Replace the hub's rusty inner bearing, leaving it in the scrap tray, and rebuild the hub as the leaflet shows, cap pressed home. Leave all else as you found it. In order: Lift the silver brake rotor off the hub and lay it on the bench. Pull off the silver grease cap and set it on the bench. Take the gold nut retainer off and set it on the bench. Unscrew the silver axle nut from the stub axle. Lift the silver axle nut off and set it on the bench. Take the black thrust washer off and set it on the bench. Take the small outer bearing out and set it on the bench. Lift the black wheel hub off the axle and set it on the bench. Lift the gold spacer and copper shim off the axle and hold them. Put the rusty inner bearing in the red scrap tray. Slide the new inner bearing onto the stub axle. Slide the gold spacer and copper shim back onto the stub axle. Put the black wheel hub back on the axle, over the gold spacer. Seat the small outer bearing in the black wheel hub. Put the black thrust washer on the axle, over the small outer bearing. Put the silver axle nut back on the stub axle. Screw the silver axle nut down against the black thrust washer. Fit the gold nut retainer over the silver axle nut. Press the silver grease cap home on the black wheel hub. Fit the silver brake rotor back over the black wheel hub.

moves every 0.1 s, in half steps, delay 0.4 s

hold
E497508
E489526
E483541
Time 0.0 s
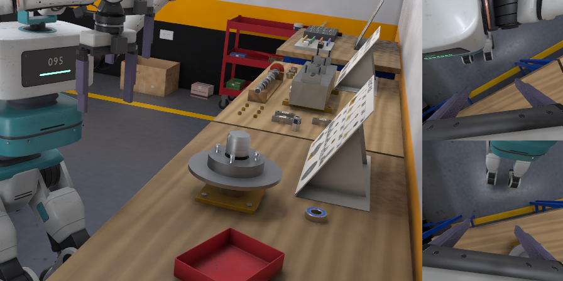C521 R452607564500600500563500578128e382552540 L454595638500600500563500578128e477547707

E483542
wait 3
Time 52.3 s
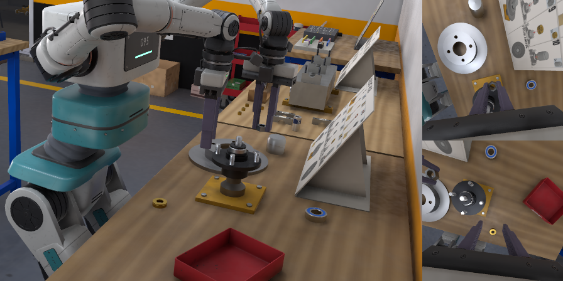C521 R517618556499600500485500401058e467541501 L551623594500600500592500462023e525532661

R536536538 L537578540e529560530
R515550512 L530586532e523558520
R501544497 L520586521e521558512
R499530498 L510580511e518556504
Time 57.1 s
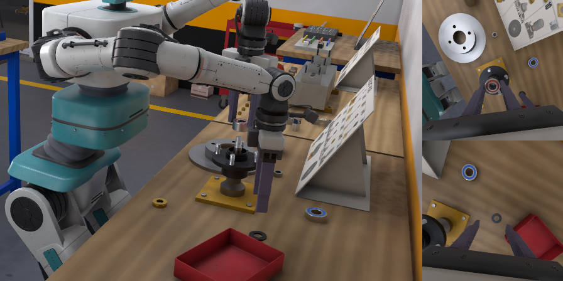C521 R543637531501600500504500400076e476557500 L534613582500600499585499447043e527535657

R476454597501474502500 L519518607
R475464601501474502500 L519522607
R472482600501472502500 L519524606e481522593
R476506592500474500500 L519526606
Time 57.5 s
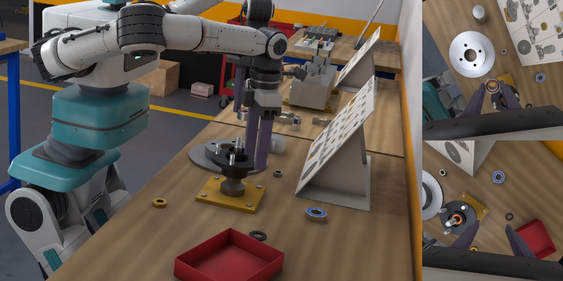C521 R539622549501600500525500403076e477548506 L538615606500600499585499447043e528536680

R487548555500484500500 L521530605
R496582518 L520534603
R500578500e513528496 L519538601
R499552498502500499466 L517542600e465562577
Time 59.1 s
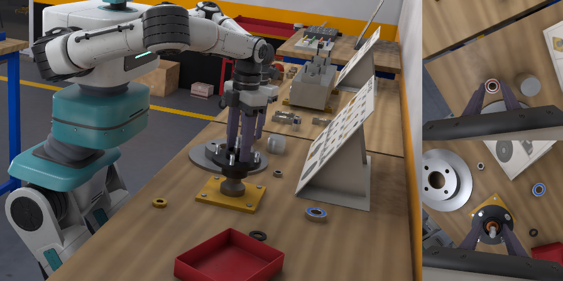C521 R533634573500600500547500412056e487551516 L551658675500600500585500447043e507573734

hold
hold
hold
hold
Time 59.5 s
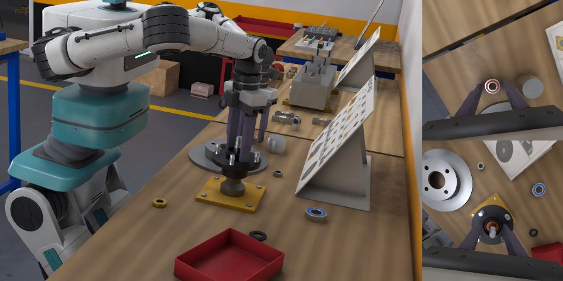C521 R533634573500600500547500412056e487551516 L551659675500600500585500447062e507573734

R500474500 L500478500
R500444500 L499454496500500500492
R501406502 L497430484
R501380502 L491414467
R501380502 L488416445
R498396494500502500500 L486428427
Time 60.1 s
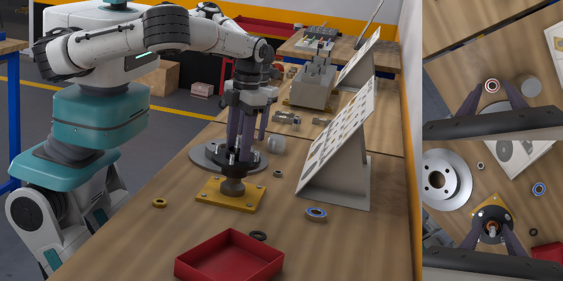C521 R533630573499600500547500412056e486549516 L551654675500600500585500447062e506573734

R481434468500510500500 L484442415
R464468438501520497500e449484450 L481450407
R452498419500524500500e440498434 L480456403
R452514419500524500500e440506436 L481460401
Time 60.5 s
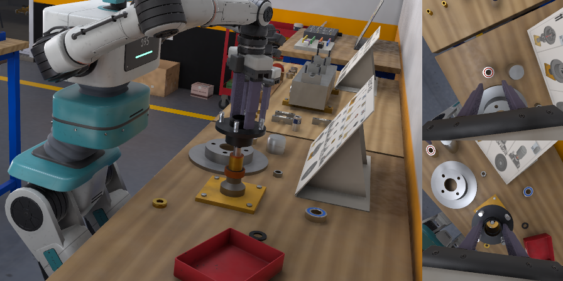C521 R532608573499600500546500411056e482541517 L549637664500600500585500447054e512567729

R455526422498524501500e442514439 L481466401
R456532424498524501500e443522443 L481470399e539456415
R457540428501524502500e444526447 L480474397e533460411
R461546433501524502500e446528453 L480476397e528466406
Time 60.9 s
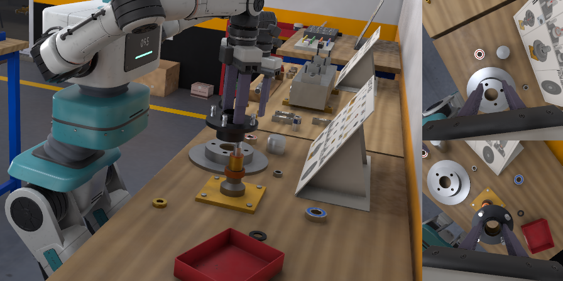C521 R524608557500600500531500405056e470541504 L545627643500600501585500447054e523557714

R463554439500524500500e451532460 L480480397
R467562446500524500500e456536464 L480480397
R471568453501524502500e468536473 L480484397
R477574463499524503500e478532480 L480486397
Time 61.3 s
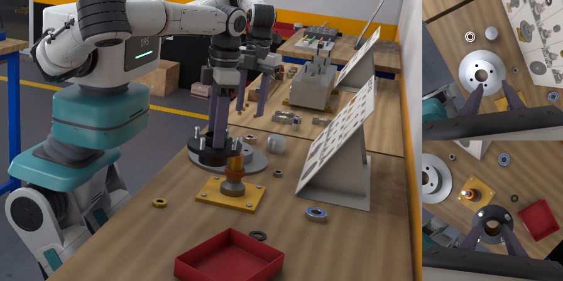C521 R516617543500600500515500401056e461545495 L542621623500600501585501447054e529550700

R484574478498522501500e494528489 L480490397
R490568489500520500500e504528494 L480494397
R497546497e505520496 L481504401
R498534501500504500520e506512498 L485516410
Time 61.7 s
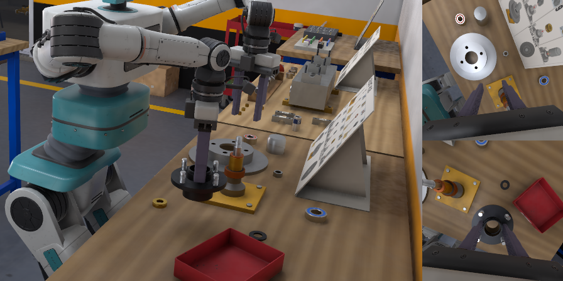C521 R509636531500600500494500400056e450555485 L537617597499600501585501447054e533544672

R501516502e504502501 L490544446
R496502501 L496570482
L502580499
L503574501
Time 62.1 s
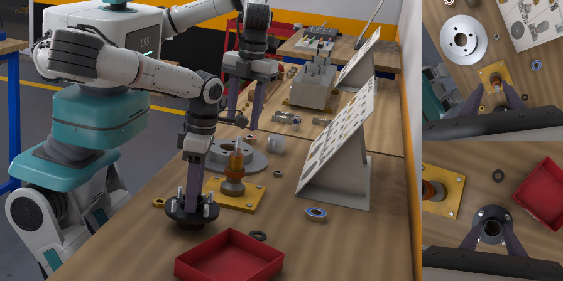C521 R508650529501600500485500401056e451560484 L533618575499600501585501447054e531545650

L501554502
R498502501 L501534502500500500466
L502516499
L500506500
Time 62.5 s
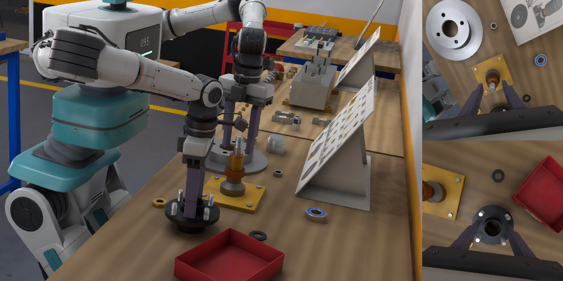C521 R508650529501600500485500401076e451560484 L532633573500600500585500447054e533552647

hold
hold
hold
hold
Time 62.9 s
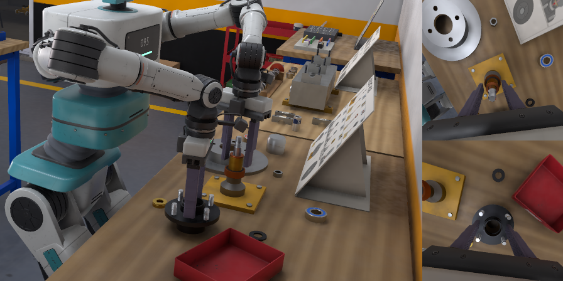C521 R508650529500600500485500401076e451560484 L532638573500600500585501447034e534554646

L500500500
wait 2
R500464500 L500476500
R501428502500500500494 L500452500
R506412511 L500430500
R512416523 L500418500
R523424543e530456528 L500414500
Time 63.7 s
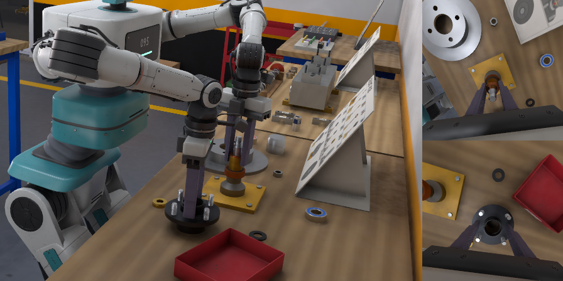C521 R508648529500600500485500401076e451559484 L532637573499600500585501447034e534553646

R532434557e546454537 L502418506
R539446567e557460544 L512440536
R544456574e561466551 L525462570
R546464580e563470557 L531484591
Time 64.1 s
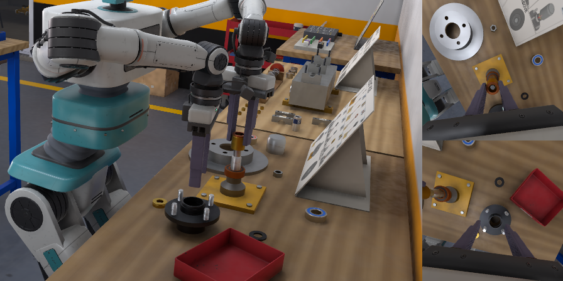C521 R510629534500600500485500401070e452552488 L532620573500600500585500447034e531546648

R546470581e562476559 L533496597500500500500
R546480581e562482564 L532504597
R546488581 L532506597
R546500580 L532508597
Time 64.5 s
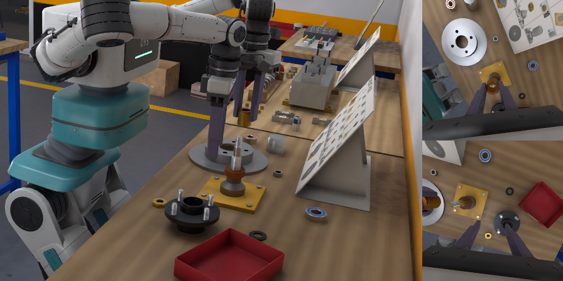C521 R519619550500600499485499401070e465544499 L537611586500600500585500447034e532542661

R539520571 L533510597
R525558542 L533512597
R509590514 L531514593
R500604500 L527514580
